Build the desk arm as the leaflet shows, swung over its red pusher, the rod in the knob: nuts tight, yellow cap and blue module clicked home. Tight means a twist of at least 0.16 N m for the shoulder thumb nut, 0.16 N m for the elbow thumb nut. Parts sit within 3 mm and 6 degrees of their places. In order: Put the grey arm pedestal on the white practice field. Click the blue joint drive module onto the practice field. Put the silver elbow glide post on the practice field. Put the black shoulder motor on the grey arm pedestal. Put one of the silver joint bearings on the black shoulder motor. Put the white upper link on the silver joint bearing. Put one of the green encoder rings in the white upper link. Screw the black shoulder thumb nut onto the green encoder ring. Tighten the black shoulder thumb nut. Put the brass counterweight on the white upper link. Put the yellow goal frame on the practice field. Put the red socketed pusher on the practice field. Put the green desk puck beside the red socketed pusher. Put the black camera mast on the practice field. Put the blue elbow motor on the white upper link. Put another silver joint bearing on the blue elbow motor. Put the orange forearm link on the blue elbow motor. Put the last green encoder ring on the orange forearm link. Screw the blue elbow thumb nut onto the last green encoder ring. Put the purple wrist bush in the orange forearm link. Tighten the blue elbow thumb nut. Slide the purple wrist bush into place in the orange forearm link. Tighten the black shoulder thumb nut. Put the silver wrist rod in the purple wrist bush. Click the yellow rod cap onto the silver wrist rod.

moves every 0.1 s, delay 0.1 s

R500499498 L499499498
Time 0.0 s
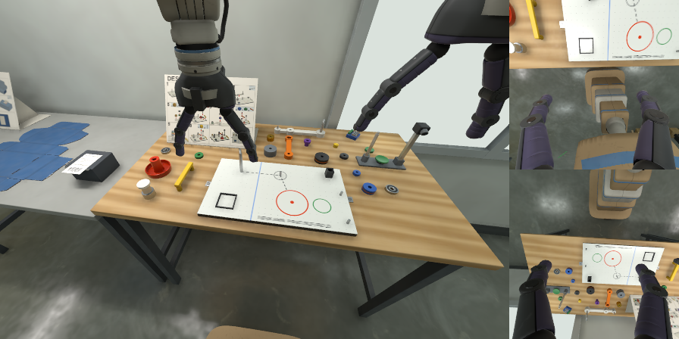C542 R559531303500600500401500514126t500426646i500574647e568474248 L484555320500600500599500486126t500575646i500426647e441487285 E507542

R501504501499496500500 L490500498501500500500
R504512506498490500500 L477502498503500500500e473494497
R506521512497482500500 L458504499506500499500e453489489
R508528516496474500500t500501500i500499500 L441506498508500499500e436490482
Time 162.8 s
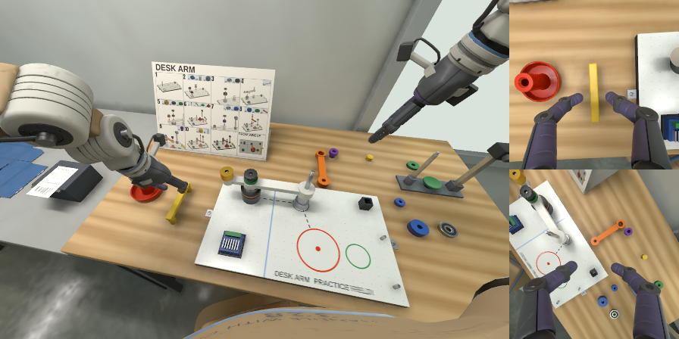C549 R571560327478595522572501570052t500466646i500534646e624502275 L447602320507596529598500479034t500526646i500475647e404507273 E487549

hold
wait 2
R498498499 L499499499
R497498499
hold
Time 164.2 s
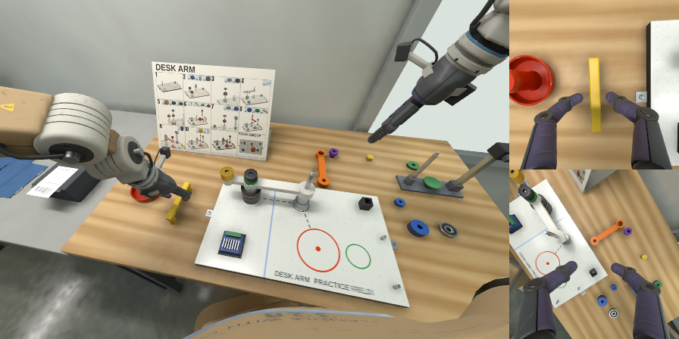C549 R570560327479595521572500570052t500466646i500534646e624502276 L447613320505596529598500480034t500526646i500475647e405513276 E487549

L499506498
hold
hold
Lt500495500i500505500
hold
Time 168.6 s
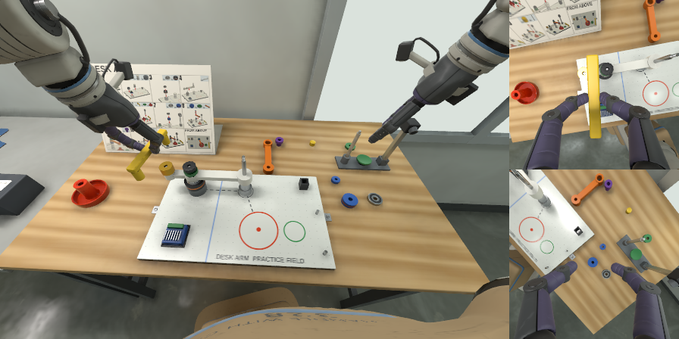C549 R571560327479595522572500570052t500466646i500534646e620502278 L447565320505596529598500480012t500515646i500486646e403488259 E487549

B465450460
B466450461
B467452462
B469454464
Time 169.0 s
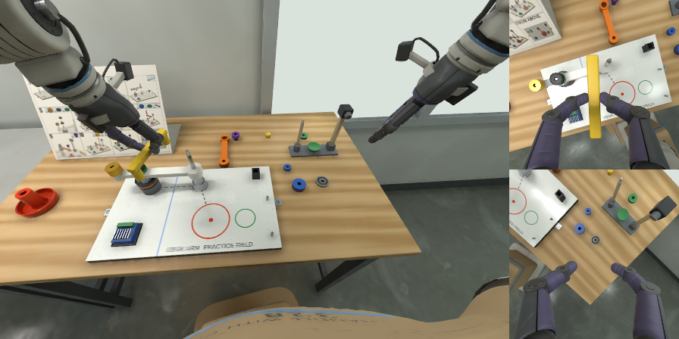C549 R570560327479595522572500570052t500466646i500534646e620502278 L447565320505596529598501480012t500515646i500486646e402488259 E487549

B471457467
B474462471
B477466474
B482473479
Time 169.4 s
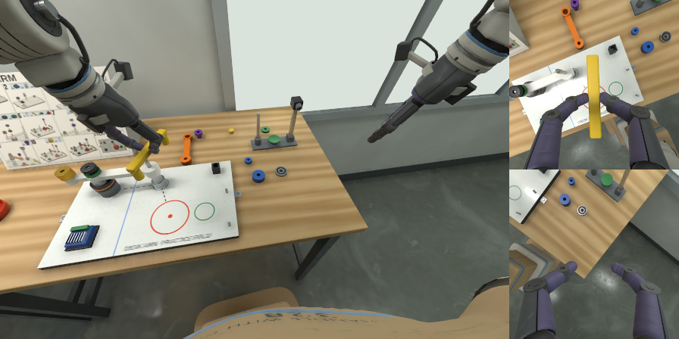C549 R570560327479595522572500570052t500466646i500534646e620501278 L446565320505596529598501480012t500515646i500486646e402488260 E487549

B486479483
B490485488
B495492494
hold
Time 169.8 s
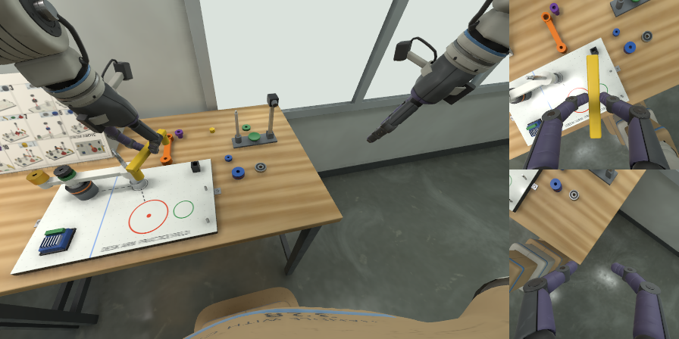C549 R570560327479595522572500570052t500466646i500534646e622501277 L446565320505596529598501480012t500515646i500486646e404488260 E487549

hold
hold
hold
L502500498
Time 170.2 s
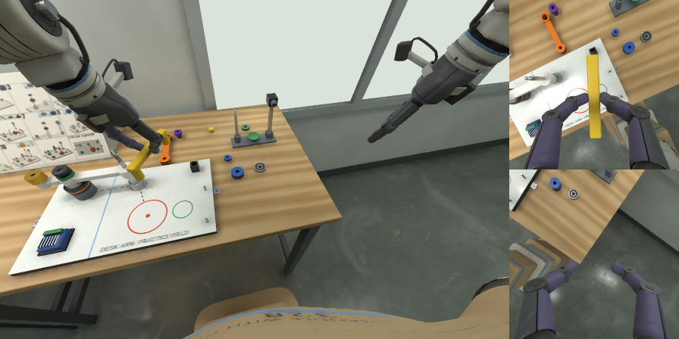C549 R570560327479595521572500570052t500466646i500534646e624501276 L447565320505596529598500480012t500515646i500486646e406488260 E487549

L506511498500497500500
L512526497500493500500
L521542497500488500500
L528553496501483500500
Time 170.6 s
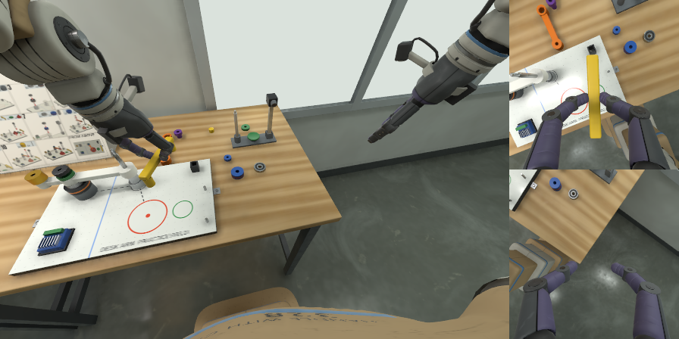C549 R570560327479595522572500570052t500466646i500534646e624501276 L450573320503596529599501487012t500515646i500486646e408490263 E487549

L532560495501480500500
L530557495501480499500
L525548496501485499500
L518534496501490499500
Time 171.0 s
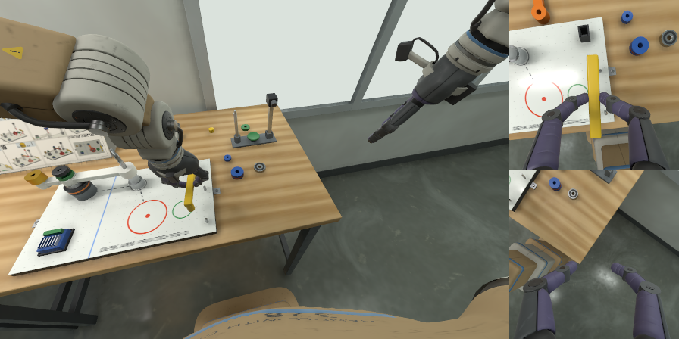C549 R570560327479595522572500570052t500466646i500534646e623501276 L463597318495596529599501514012t500515646i500486646e421503276 E487549

L509518497
hold
hold
hold
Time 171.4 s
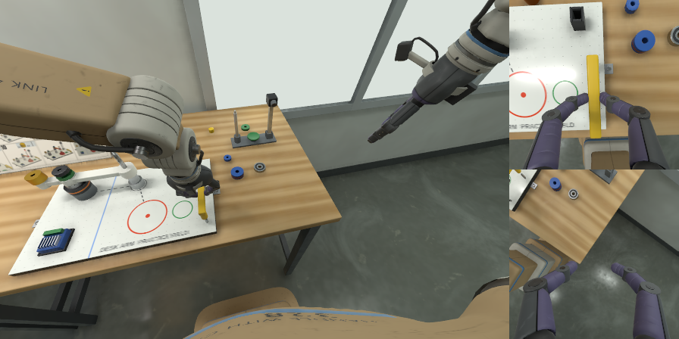C549 R570560327479595522572500570052t500466646i500534646e623501276 L466604318494596529598500520012t500515646i500486646e428509280 E487549

hold
hold
hold
hold
hold
L500499499
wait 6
L500503498
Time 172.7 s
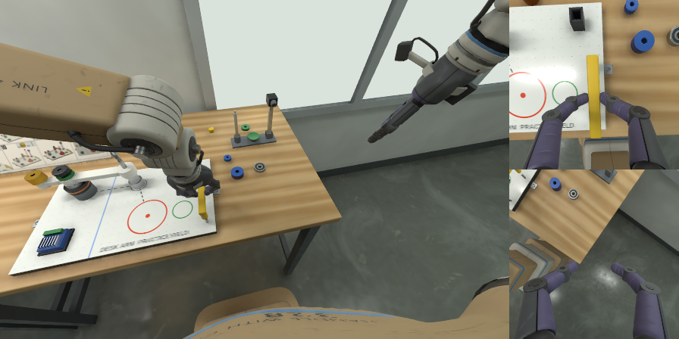C549 R570560327479595522572500570052t500466646i500534646e623501276 L467604318494596529598500520012t500515646i500486646e428509280 E487549

L500508498499500500500
L500509498
L500507498
L500506498
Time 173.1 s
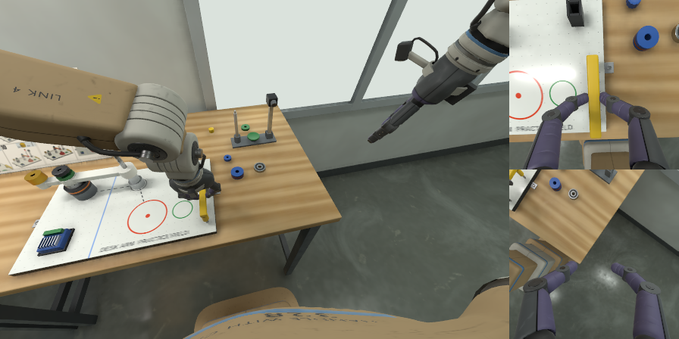C549 R570560327479595522572500570052t500466646i500534646e623501276 L467608318494596528598500520012t500515646i500486646e428511281 E487549

L499506499
L499506499
L499505499
L499503499
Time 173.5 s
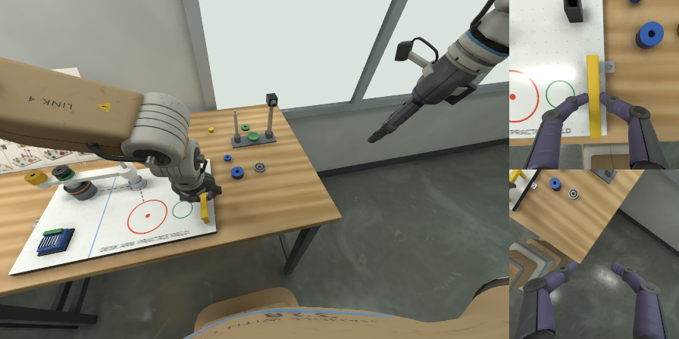C549 R570560327479595522572500570052t500466646i500534646e623501276 L467611318494596528598500520012t500515646i500486646e429514282 E487549

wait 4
Lt500492497i500512496
Lt500499500i500501500
Lt500502500i500498500
Lt500504500i500496500
Lt500509500i500491500
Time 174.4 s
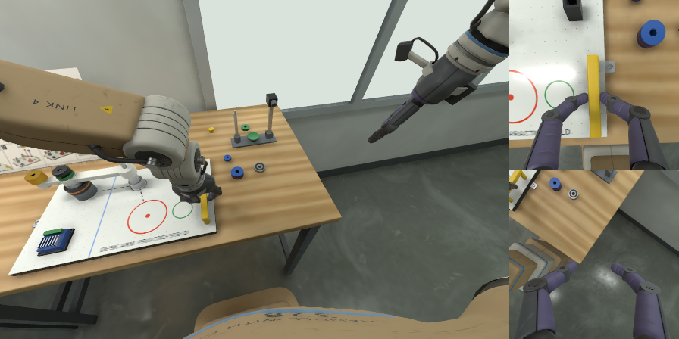C549 R570560327479595522572500570052t500466646i500534646e623501276 L467611318494596528598500520015t500516646i500484647e429514282 E487549

Lt500510500i500490500
Lt500506500i500493500
hold
hold
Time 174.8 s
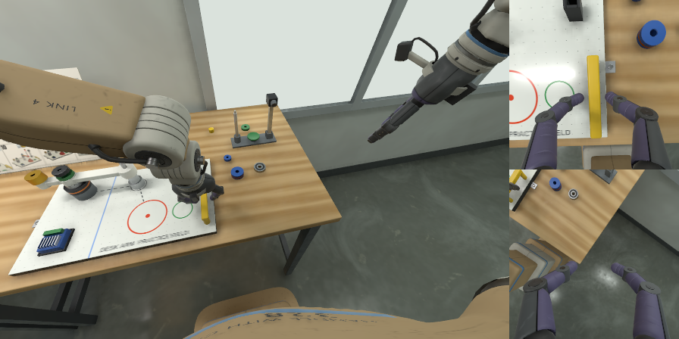C549 R570560327479595521572500570052t500466646i500534646e623501276 L467611318494596528598500520034t500526646i500476647e429514282 E487549

hold
L499493499e503494498
L499482499
L495475506501499500500t500508500i500492500
L487474520502498501500
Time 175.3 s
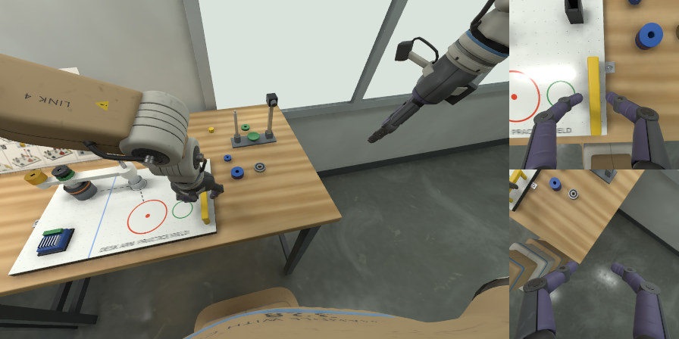C549 R570560327479595521572500570052t500466646i500534646e623501276 L467608318494596528598500520034t500526646i500475647e429511281 E487549

L475477534502497501500
L464480544503497501500
L456485547504497501500
L450488546505496501500
